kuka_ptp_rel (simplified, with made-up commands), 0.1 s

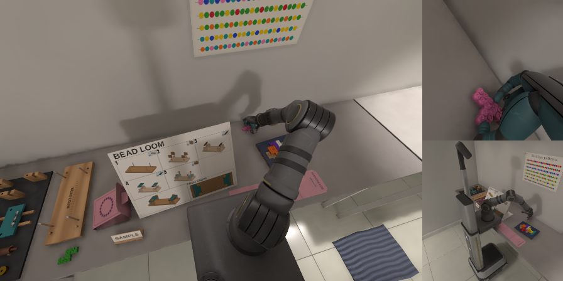R joints 48 54 20 90 44 20 -93, 531 -205 5, 0 0 -100, 97 25 0, 22, tips 13 15 91, 14 62 92, 5 37 54. Torso joints 582. Base. Camera 10 140 724, 56 -14 -81, -25 -97 0

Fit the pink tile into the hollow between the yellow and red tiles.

PTP_REL {A1 -0.15, A2 -2.00, A3 -0.54, A4 0.81, A5 -0.25, A6 1.08, A7 1.08}
GRIP(6.7)
